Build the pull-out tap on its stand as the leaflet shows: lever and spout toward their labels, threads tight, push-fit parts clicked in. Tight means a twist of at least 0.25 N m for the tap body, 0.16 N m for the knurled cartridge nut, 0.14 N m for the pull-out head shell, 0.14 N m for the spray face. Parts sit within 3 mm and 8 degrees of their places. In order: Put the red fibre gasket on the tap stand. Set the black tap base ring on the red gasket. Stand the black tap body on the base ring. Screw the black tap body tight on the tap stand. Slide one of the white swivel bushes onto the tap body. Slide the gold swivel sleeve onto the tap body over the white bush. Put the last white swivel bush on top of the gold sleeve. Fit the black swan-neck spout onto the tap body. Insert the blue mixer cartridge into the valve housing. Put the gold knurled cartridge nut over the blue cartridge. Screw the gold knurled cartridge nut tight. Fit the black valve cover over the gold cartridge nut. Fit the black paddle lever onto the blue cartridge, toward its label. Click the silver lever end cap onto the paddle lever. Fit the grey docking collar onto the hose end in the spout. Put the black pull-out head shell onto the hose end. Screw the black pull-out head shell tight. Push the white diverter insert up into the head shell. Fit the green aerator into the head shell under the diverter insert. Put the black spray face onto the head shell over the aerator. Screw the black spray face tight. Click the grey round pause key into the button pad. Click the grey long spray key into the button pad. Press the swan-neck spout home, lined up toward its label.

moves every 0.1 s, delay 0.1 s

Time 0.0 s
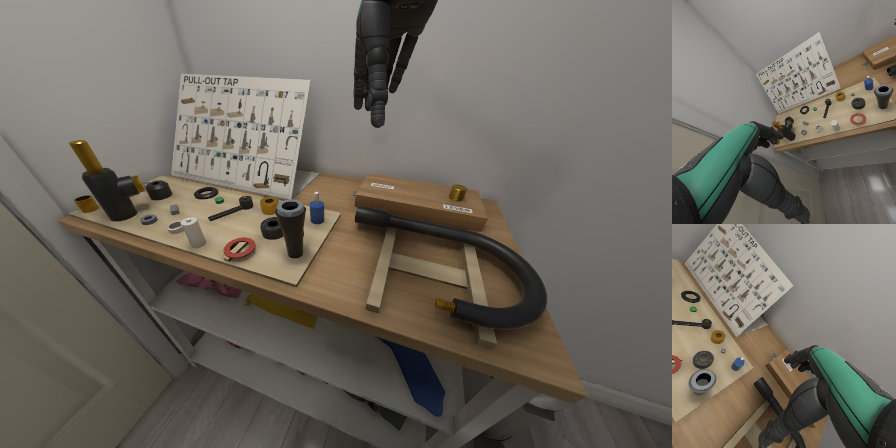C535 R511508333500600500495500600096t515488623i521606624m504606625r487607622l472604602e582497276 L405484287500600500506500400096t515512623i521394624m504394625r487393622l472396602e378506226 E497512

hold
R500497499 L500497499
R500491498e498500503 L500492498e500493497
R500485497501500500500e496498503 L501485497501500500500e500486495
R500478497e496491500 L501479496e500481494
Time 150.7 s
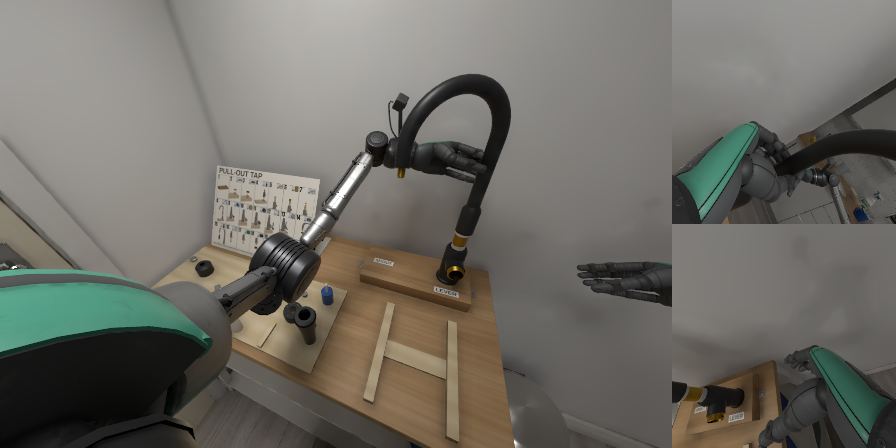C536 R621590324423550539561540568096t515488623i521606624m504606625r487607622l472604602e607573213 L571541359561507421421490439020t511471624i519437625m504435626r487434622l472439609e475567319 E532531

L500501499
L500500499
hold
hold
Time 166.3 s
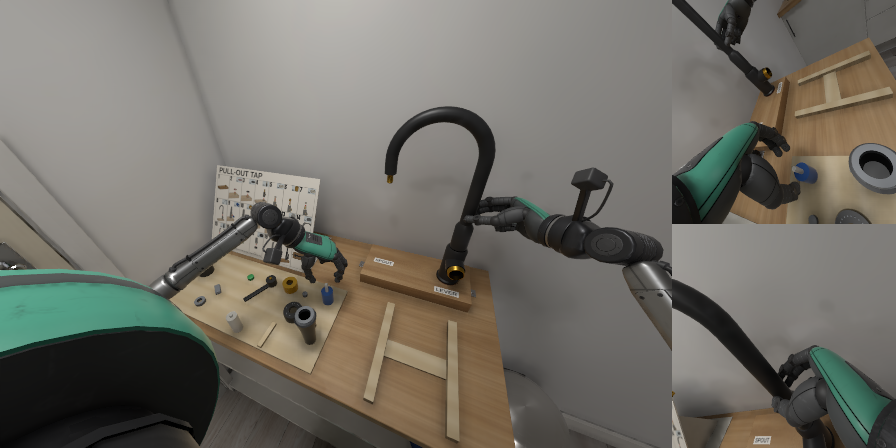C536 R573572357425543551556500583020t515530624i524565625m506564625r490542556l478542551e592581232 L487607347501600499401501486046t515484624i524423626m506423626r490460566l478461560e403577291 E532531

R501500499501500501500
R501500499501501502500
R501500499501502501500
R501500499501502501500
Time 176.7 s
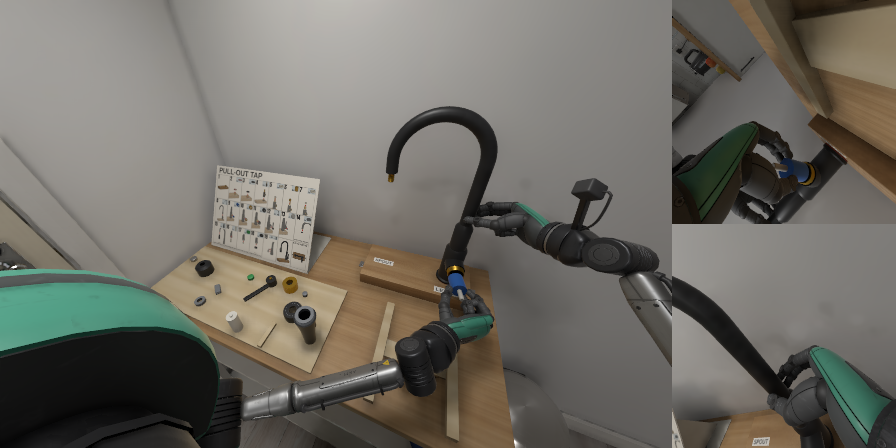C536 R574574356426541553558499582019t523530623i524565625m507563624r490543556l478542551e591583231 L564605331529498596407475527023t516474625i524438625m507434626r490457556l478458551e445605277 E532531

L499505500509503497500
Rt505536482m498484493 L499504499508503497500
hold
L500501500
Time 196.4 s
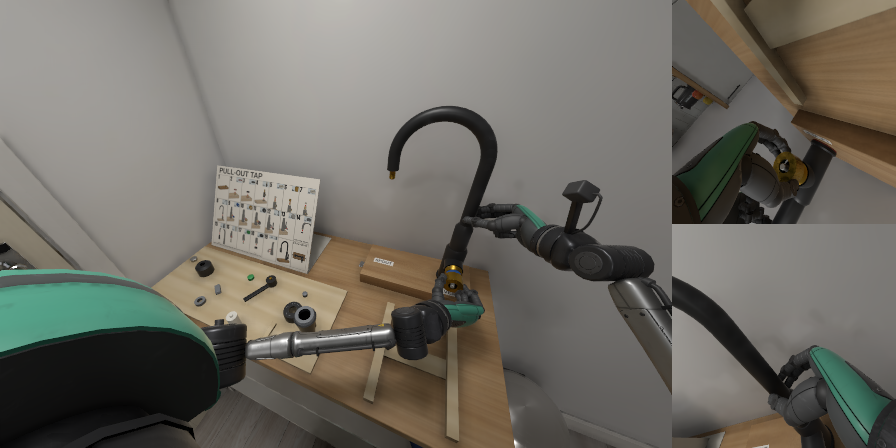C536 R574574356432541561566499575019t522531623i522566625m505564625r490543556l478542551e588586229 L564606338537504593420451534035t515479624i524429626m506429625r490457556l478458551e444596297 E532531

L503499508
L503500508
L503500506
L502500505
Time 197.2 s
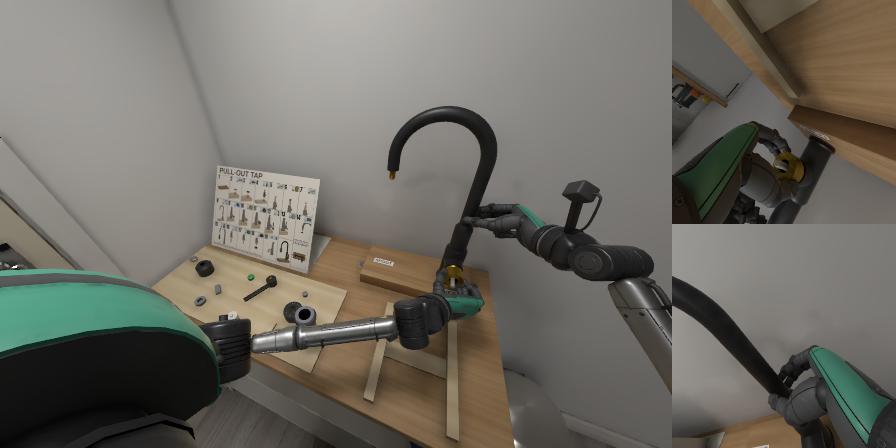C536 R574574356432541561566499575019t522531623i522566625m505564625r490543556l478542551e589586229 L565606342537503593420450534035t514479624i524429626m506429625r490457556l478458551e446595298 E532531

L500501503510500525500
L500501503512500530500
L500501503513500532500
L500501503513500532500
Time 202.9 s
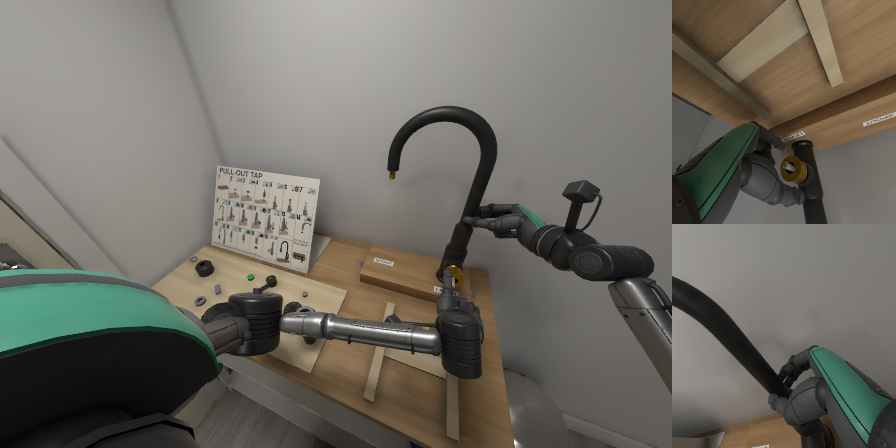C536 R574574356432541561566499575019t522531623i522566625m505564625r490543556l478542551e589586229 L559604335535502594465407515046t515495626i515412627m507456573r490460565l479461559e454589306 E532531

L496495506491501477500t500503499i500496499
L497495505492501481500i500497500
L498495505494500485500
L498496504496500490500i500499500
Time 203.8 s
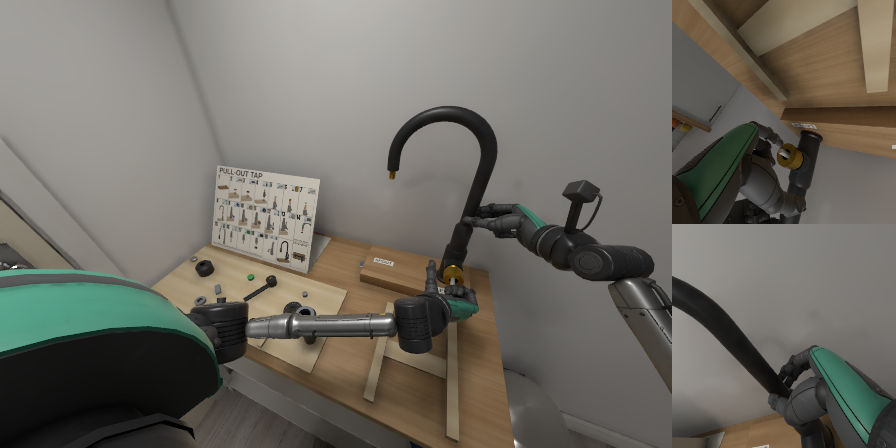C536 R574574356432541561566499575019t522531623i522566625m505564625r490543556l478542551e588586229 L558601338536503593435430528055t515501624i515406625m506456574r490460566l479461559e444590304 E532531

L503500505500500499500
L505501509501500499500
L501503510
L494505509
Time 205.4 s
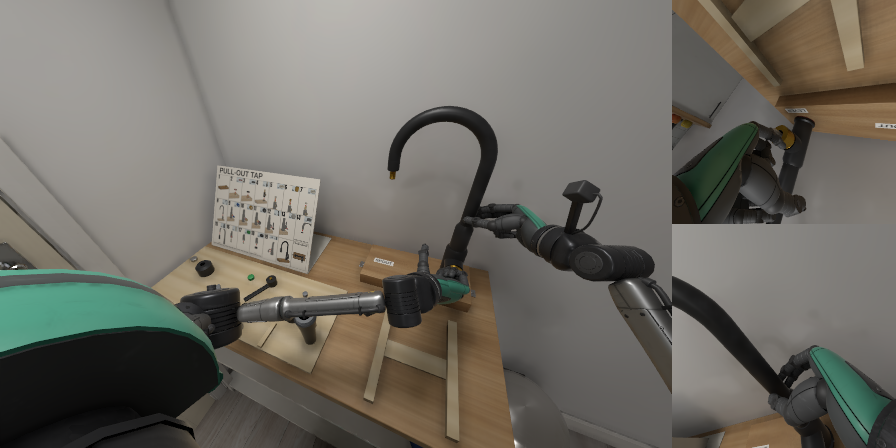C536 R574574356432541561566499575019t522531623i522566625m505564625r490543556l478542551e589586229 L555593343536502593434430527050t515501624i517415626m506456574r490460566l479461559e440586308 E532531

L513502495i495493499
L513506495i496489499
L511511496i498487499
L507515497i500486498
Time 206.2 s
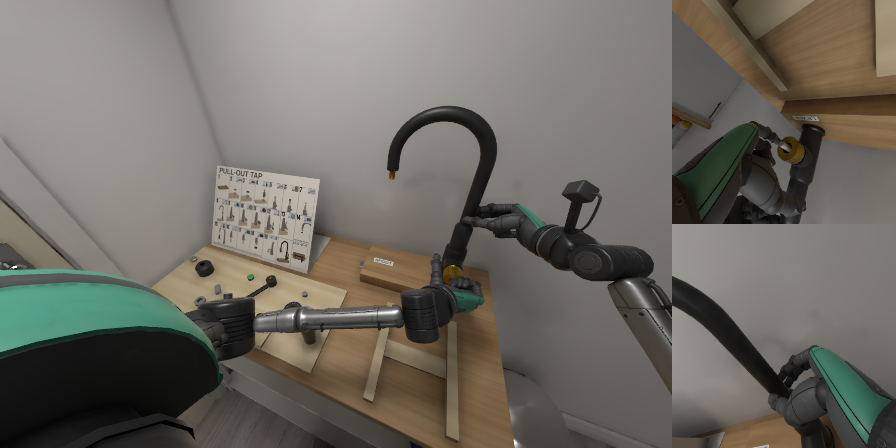C536 R574574356432541561566499575019t522531623i522566625m505564625r490543556l478542551e588586229 L561599341536502593434430527058t515501624i513400624m506456574r490460566l479461559e447589306 E532531

L489508505i503503501
L488503505i502504501
L487500506i501506501
L488496506i500507501
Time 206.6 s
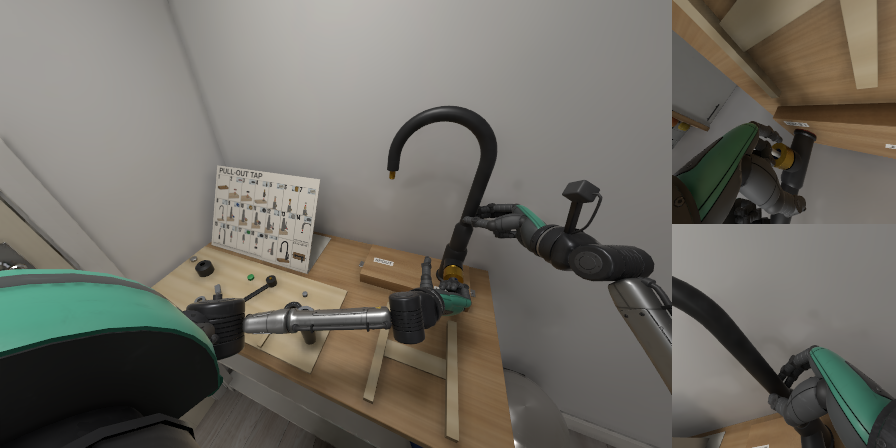C536 R574574356432541561566499575019t522531623i522566625m505564625r490543556l478542551e588586229 L556602343536502593434430527058t515501624i516399624m506456574r490460566l479461559e441589305 E532531

L489492506i500508502
L491488504i499509502
L495485503i498510502
L500484502i498509501
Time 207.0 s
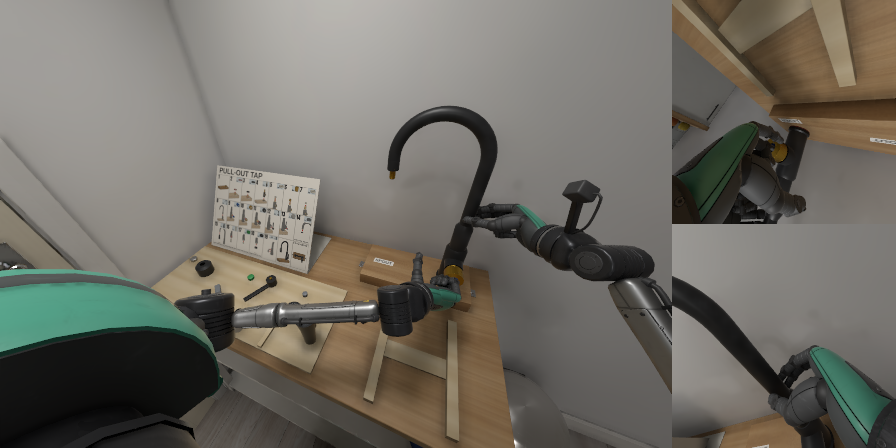C536 R574574356432541561566499575019t522531623i522566625m505564625r490543556l478542551e589586229 L552600344536502593435430527056t515501624i518403625m506456574r490460566l479461559e438587306 E532531

L505483501i496508500
L508485498i495503500
L511488496i496499500
L513493495i497496499
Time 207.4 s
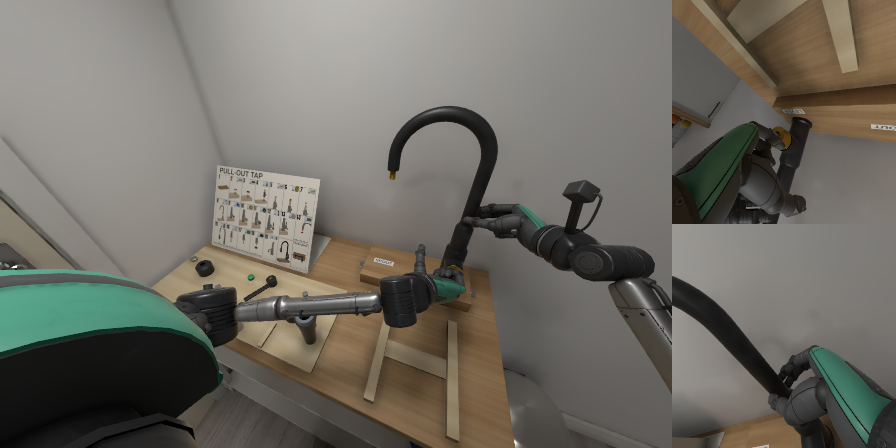C536 R574574356432541561566499575019t522531623i522566625m505564625r490543556l478542551e589586229 L554593344536502593434430527051t515501624i515413626m506456574r490460566l479461559e440586308 E532531

L514498495i498494499
L514502495i499491499
Ri499482494m500483492 L513506495i500489499
L510511496i501488498
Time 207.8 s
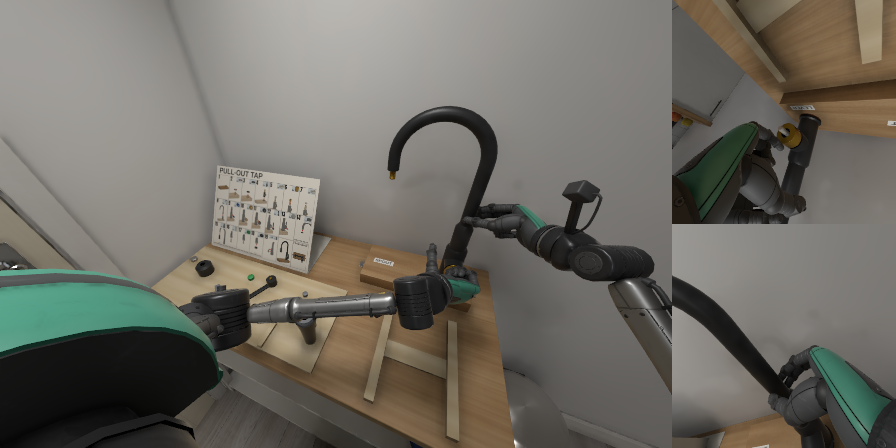C536 R574574356432541561566499575019t522531623i522566625m505564625r490543556l478542551e589586229 L559592342536501593434430527051t515501624i513413626m506456574r490460566l479461559e445587308 E532531

L507515497i502488498
L503517498i503490499
L499518501
L496515503i504499500
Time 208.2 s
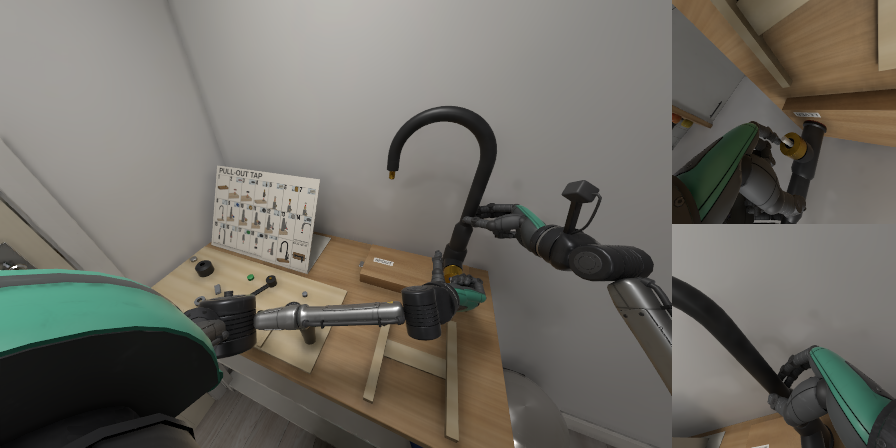C536 R574574356432541561566499575019t522531623i523566625m506564625r490543556l478542551e588586229 L561597341536502593433430527058t515501624i513400624m506456574r490460566l479461559e447589307 E532531

L496509502i503503501
Li502504501
Li501505501
Li500506501
L499500501i500506501
L495503502i499507501
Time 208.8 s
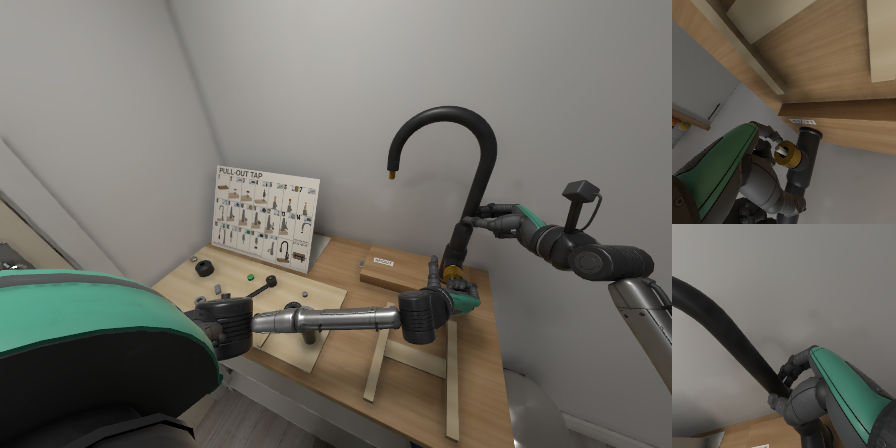C536 R574574356432541561566499575019t522531623i523566625m506564625r490543556l478542551e588586229 L560601341536502593434430527057t515501624i517401624m506456574r490460566l479461559e446589306 E532531

L491505504i499508501
L487504506
L486501507i500509502
L486496507i500510502
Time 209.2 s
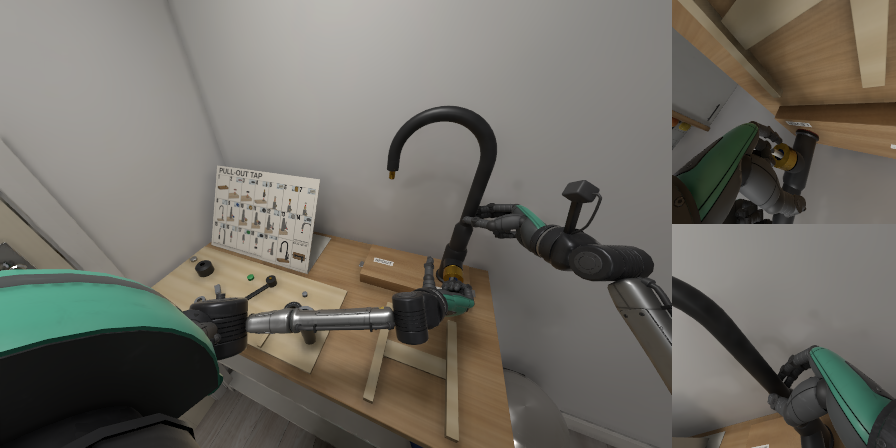C536 R574574356432541561566499575019t522531623i523566625m506564625r490543556l478542551e588586229 L557603343536502593434430527057t515501624i515401624m506456574r490460566l479461559e441588306 E532531

L488492507i500511502
L491487506
L494484504i499510501
L499483502i498507500
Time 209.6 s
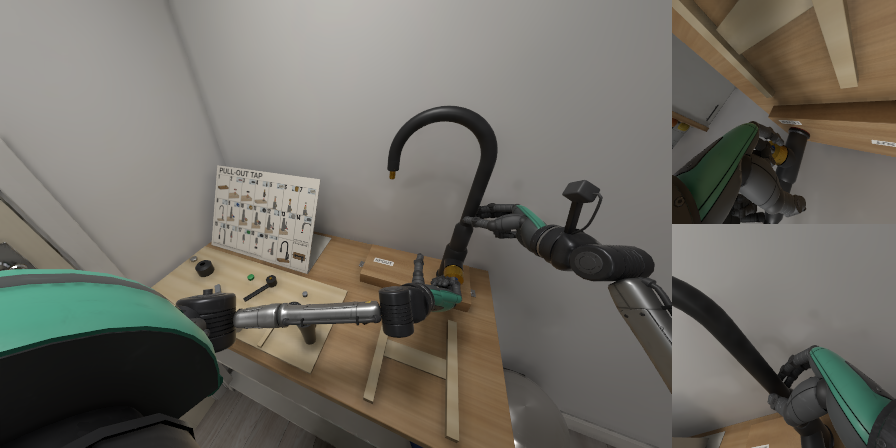C536 R574574356432541561566499575019t522531623i523566625m506564625r490543556l478542551e589586229 L552600345536502593435429527053t515501624i517409626m506456574r490460566l479461559e437586307 E532531

L503484500i497502500
L507486498i497499500
L510488496i497496499
L511492496i498494499
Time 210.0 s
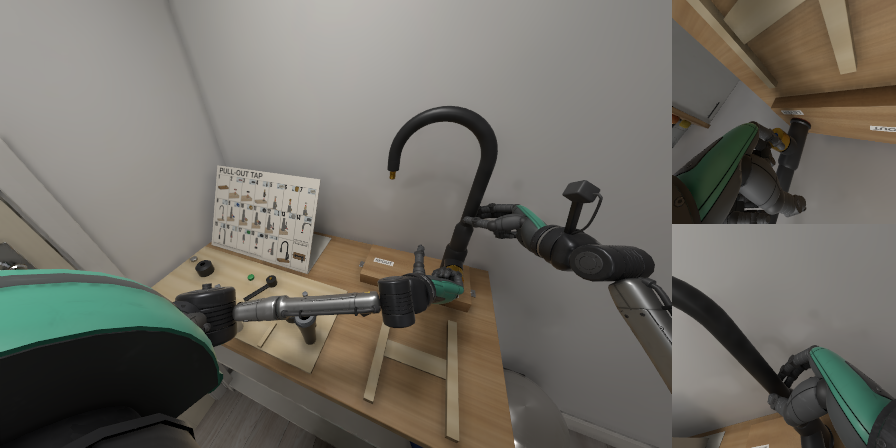C536 R574574356432541561566499575019t522531623i523566625m506564625r490543556l478542551e589586229 L553594345536502593434430527051t515501624i515414626m506456574r490460566l479461559e439585308 E532531

L513495495i498492499
L514501495i499490499
L513506495i500489498
L511511496i501488498
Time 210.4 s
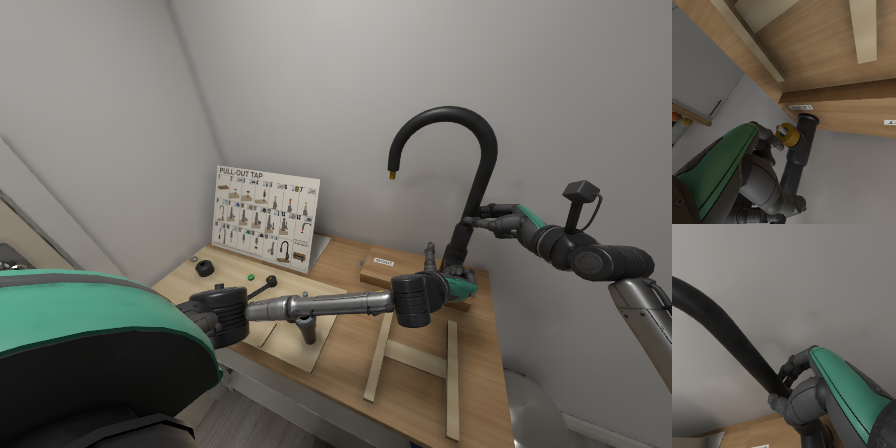C536 R574574356432541561566499575019t522531623i523566625m506564625r490543556l478542551e589586229 L559592343536501593434430527051t515501624i513413626m506456574r490460566l479461559e446587308 E532531

L508515496i502488498
L503517498i503490499
L499517501
L495515503i503499501
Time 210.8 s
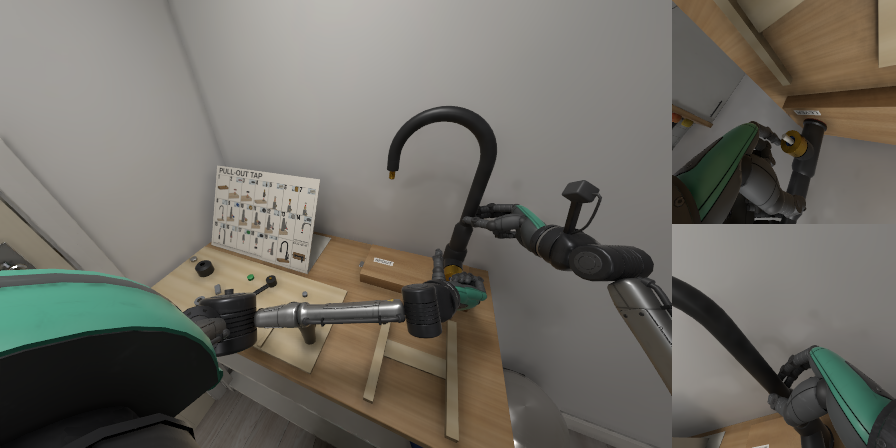C536 R574574356432541561566499575019t522531623i523566625m506564625r490543556l478542551e588586229 L561597341536502593434430527058t515501624i514399624m506456574r490460566l479461559e447589306 E532531

L493512503i503503501
L490509504i502504501
L488506505i501506501
L487502506i500506501
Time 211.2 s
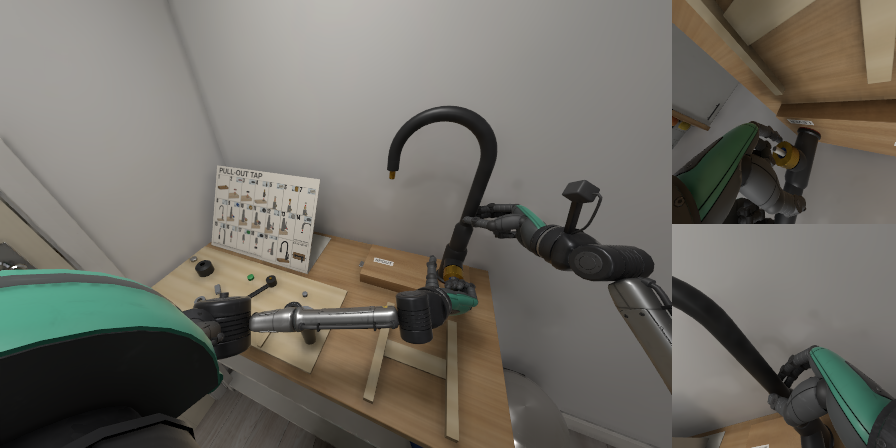C536 R574574356432541561566499575019t522531623i523566625m506564625r490543556l478542551e588586229 L559602342536502593434430527058t515501624i517400624m506456574r490460566l479461559e444589306 E532531

L487497506i499507501
L488493506i499507501
L490489505i498509501
L494486504i498510502
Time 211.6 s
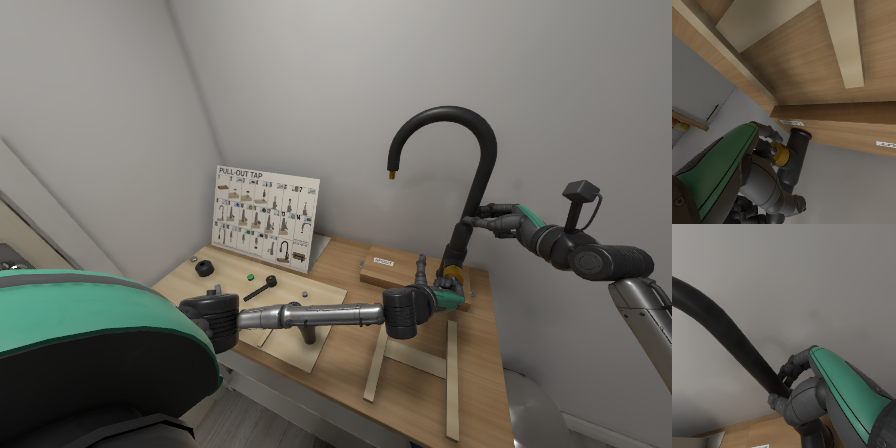C536 R574574356432541561566499575019t522531623i523566625m506564625r490543556l478542551e588586229 L553601344536502593434430527057t515501624i517401624m506456574r490460566l479461559e438586307 E532531

L498484502i497510502
L503483500
L507484498
L510488496i496500499
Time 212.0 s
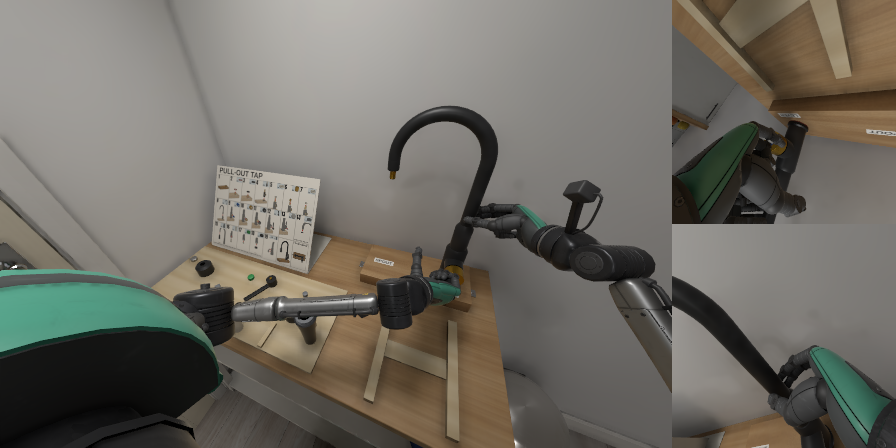C536 R574574356432541561566499575019t522531623i523566625m506564625r490543556l478542551e589586229 L552596345536502593435429527052t515501624i517411627m506456574r490460566l479461559e438585308 E532531

L512492495i497497499
L513496495i498495499
L514500494i498492499
L513506494i499490498
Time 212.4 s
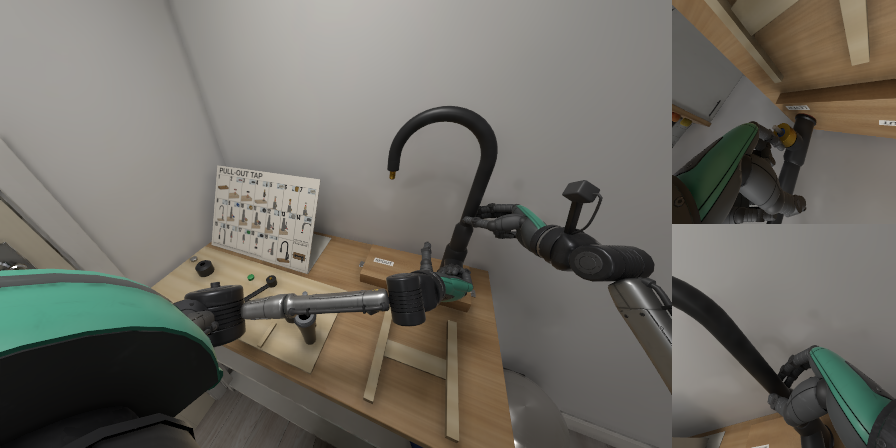C536 R574574356432541561566499575019t522531623i523566625m506564625r490543556l478542551e589586229 L556592344536502593434430527050t515501624i514415626m506456574r490460566l479461559e443585309 E532531

L512510495i500488498
L509514496i501487498
L504517497i502487499
Rt504535483 L497520496i503489499
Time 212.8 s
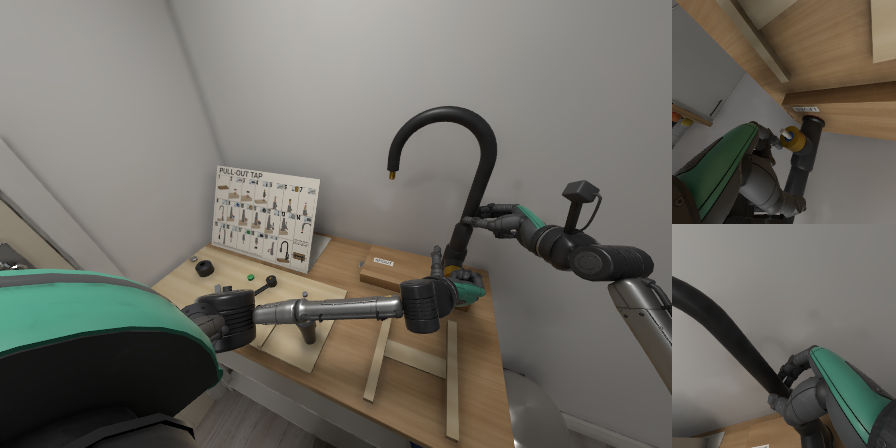C536 R574574356432541561566499575019t522531623i523566625m506564625r490543556l478542551e588586229 L561594342536501593433431527053t515501624i512410625m506456574r490460566l479461559e447588308 E532531

L492523495i504487498
L491519496i505492499
L496505496i502502501
Li500506501
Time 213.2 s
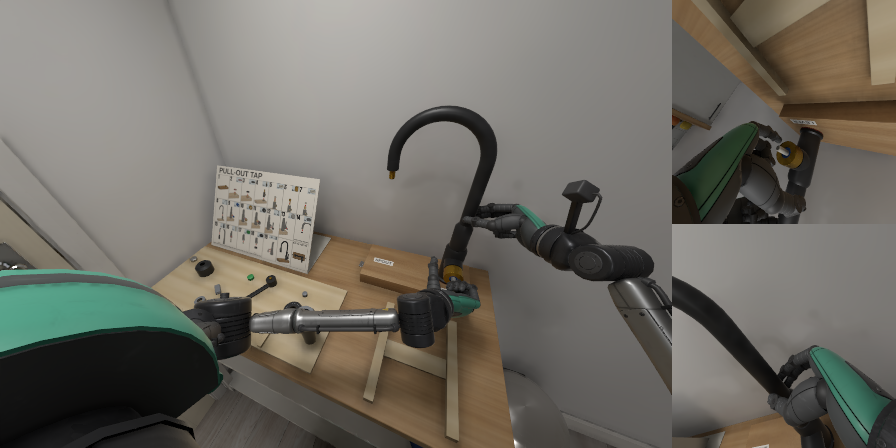C536 R574574356432541561566499575019t523531623i523566625m506564625r490543556l478542551e588586229 L559601340536502593434430527059t515501624i516398624m506456574r490460566l479461559e445589305 E532531

L499500499i499507501
hold
hold
L503503499t500495500i500504500
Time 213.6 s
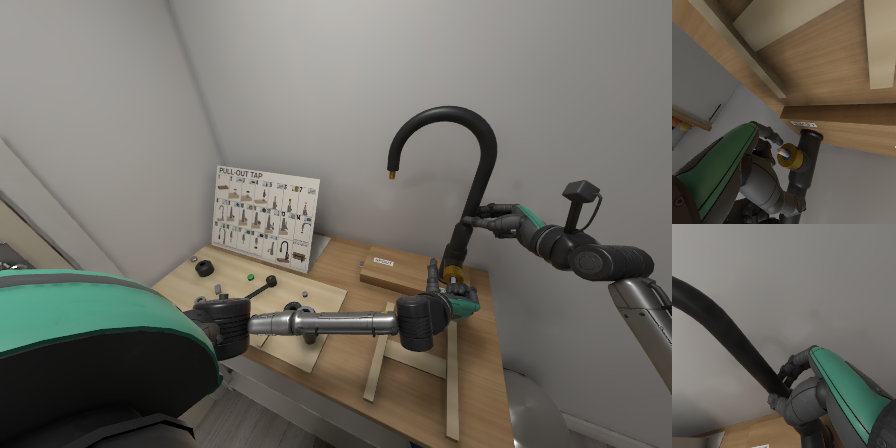C536 R574574356432541561566499575019t523531623i523566625m506564625r490543556l478542551e588586229 L559601339536502593434430527055t515501624i515405625m506456574r490460566l479461559e445589305 E532531

L507507497t500493500i500509500
L509510496501501500500t500493500i500506500
L510510498t500494500i500506500
L509508504t500498500i500502500
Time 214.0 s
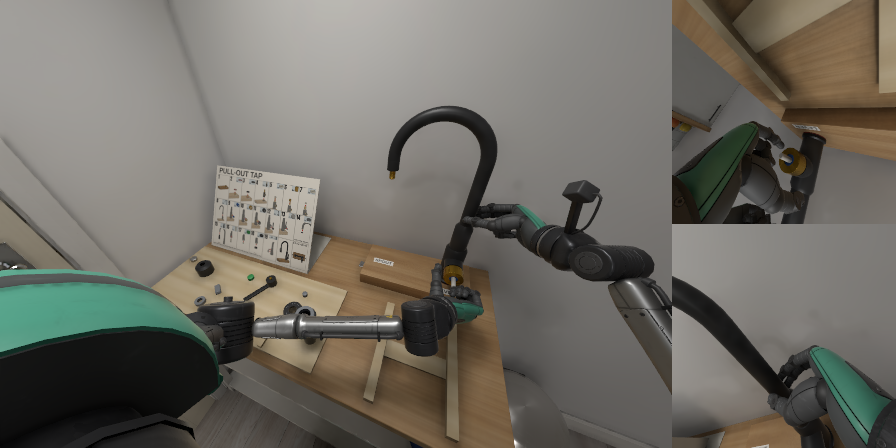C536 R574574356432541561566499575019t523531623i523566625m506564625r490543556l478542551e588586229 L561603338536501593434430527045t515495624i515413625m506456574r490460566l479461559e447590304 E532531

L508503509t500486500i500515500m500500499r500500499l500500499
L505501511t500498500i500503500m500500501r499500500l500501500
L504500509t501487499i501512499m500500499r500500499l500500499
L502500505t500504500i500495500m500500501r500500501l500500501
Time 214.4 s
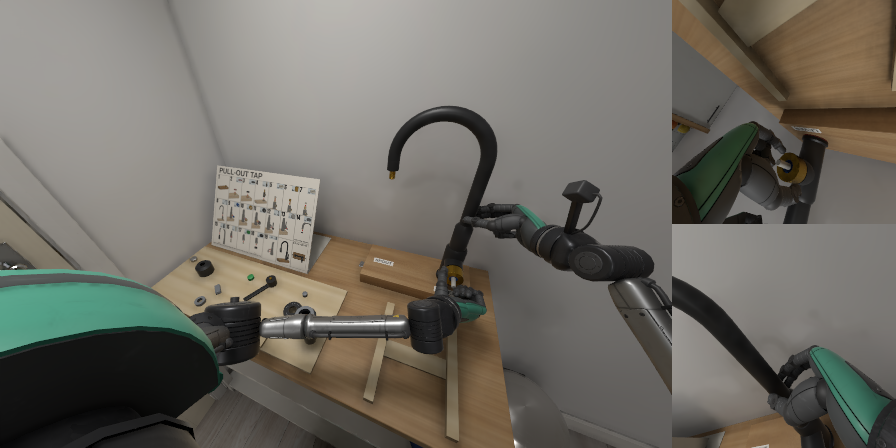C536 R574574356432541561566499575019t523531623i523566625m506564625r490543556l478542551e588586229 L565605341537501593434430527031t515485624i515423625m506456574r490460566l479461559e449590305 E532531

hold
hold
hold
Lt500496500i500503500
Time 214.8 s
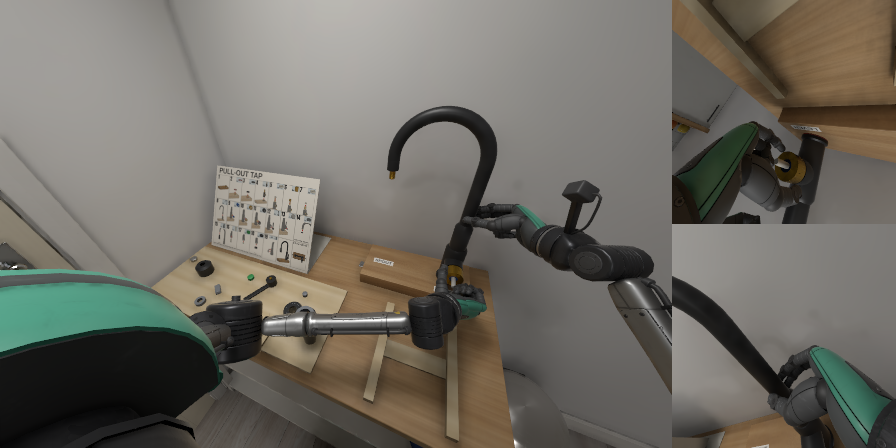C536 R574574356432541561566499575019t523531623i523566625m506564625r490543556l478542551e588586229 L565605342537501593434430527037t515489624i515418625m506457573r490460567l478461560e450590305 E532531

Lt500494500i500505500
Lt500494500i500505500
Lt500496500i500505500
Lt500497500i500505500
Lt500497500i500505500
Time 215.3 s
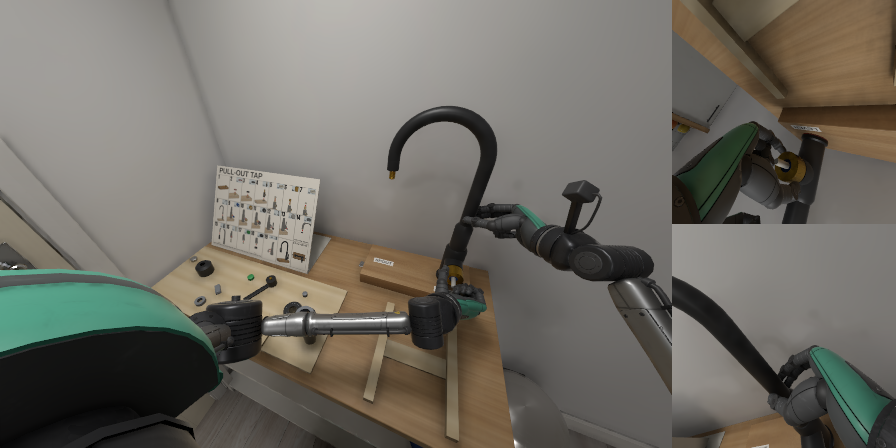C536 R574574356432541561566499575019t523531623i523566625m506564625r490543556l478542551e588586229 L565605342537501593434430527027t515482624i515424625m506457573r490460567l478461560e450590305 E532531

Lt500496500i500505500
Lt500496500i499500500
Li500506499r500500499
Lt501486497i502517496m500500498r500500497l501500498
Lt502476493i504527492m500500497
Lt502473492i504529491m500500497r500500497l501499497
Lt503472492i504529491m500500497r500500497
Lt501480495i502522494m500500497r500500497l501500497
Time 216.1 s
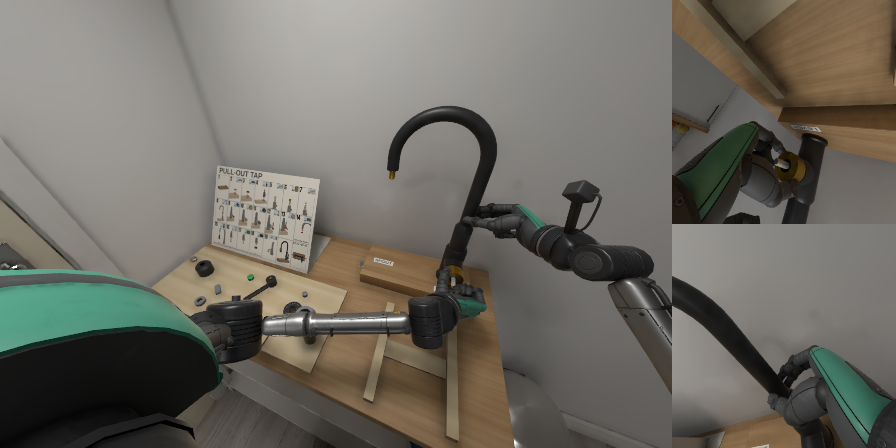C536 R574574356432541561566499575019t523531623i523566625m506564625r490543556l478542551e588586229 L565605342537501593434430527021t515478624i515428625m506456570r490460563l479460557e450590305 E532531

Lt501484497i501518496m500500497r500500497l500500498
Lt502481495i502521494m500500497r500500497l500500498
L500500501502500502500t502488498i502514497m500500497r500499497l500500498
L500500501507500516500m500500497r500499497l500499498
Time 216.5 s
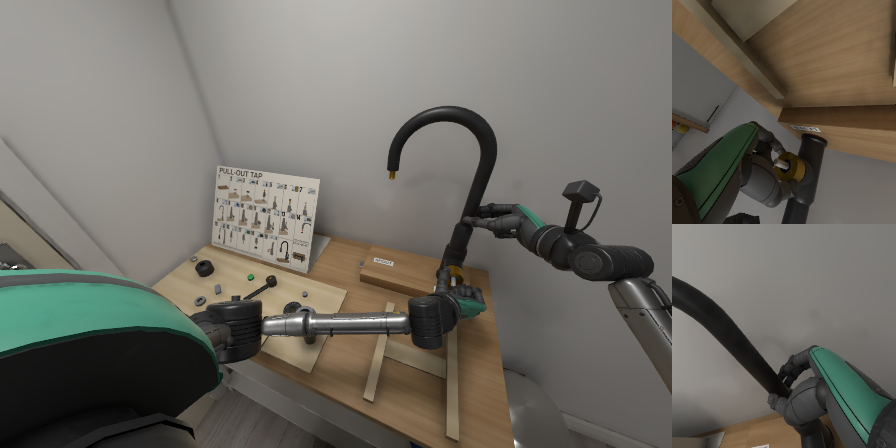C536 R574574356432541561566499575019t523531623i523566625m506564625r490543556l478542551e588586229 L565606342537501593434430527022t515479624i514428625m506456566r490460559l479460554e450590305 E532531

L500501501513500531500m500500497l500499498
L500501502516500539500t500484496i503517496m500499498r500499498l500499498
L500501501515499538500t496481495i503520495
L500500501510499525500t494479494i504522494r500498499l500499499
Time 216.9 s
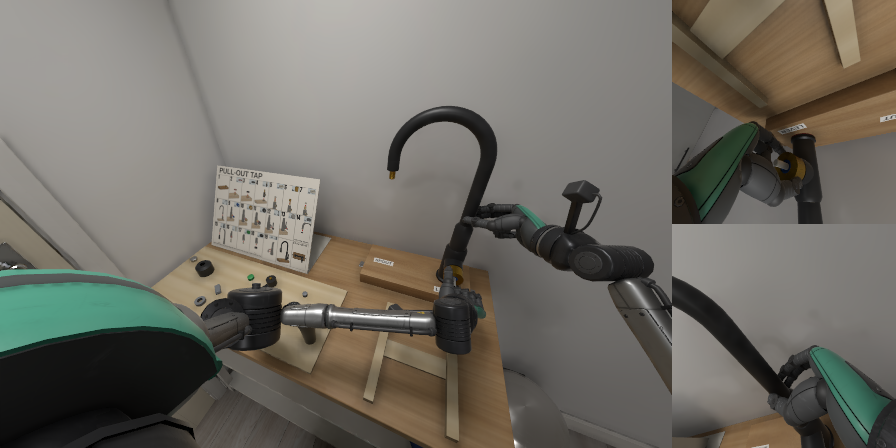C536 R574574356432541561566499575019t523531623i523566625m506564625r490543556l478542551e588586229 L565606342537500593470405512022t521479624i514428625m506456563r490459556l478459552e459587309 E532531

Lt493476494i504525493
Lt493474492i505528491r499499500
Lt492473492i505529491
L500500501500500502500i505529490
L500500501503500507500
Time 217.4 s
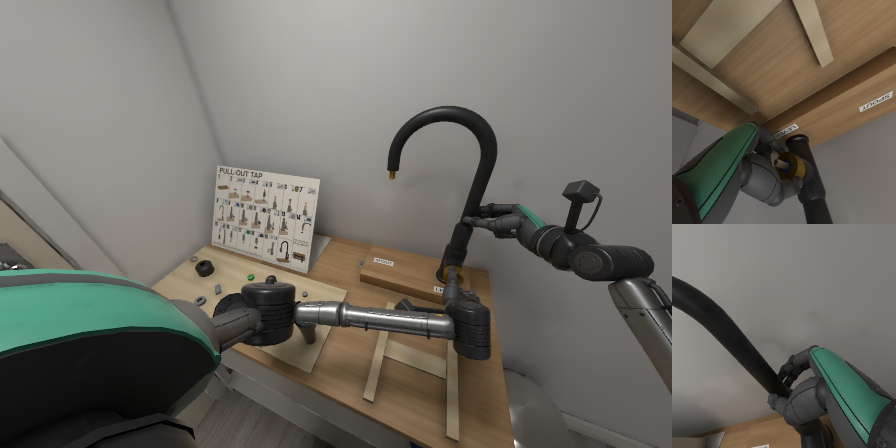C536 R574574356432541561566499575019t523531623i523566625m506564625r490543556l478542551e588586229 L565606342537500593484402506021t521478624i514428625m506455563r490457556l478458551e465584310 E532531

L500500501505500513500t491472491
L500500501507500516500
L502500500506500516500
L502500499504500511500t490473492i505528491
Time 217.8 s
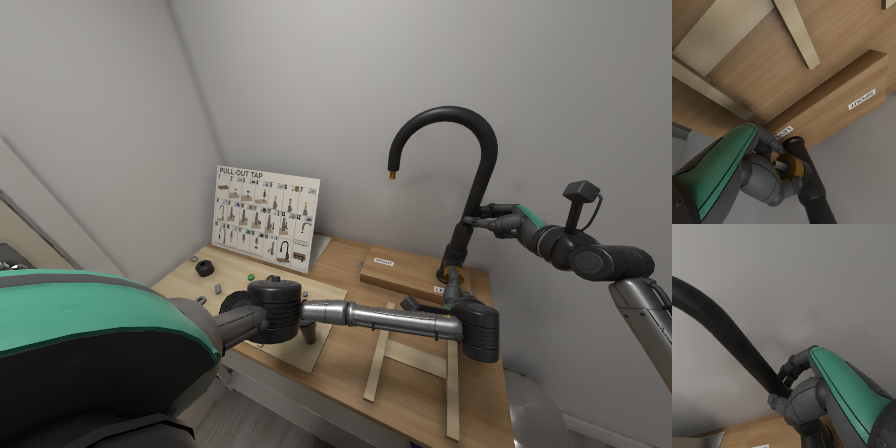C536 R574574356432541561566499575019t522531623i523566625m506564625r490543556l478542551e589586229 L565606342536500593498400500020t521478624i514429625m506455563r490457556l478458551e469583310 E532531

L503500499
Rt505536482 Lt487474491
hold
Lt494481495i504522494
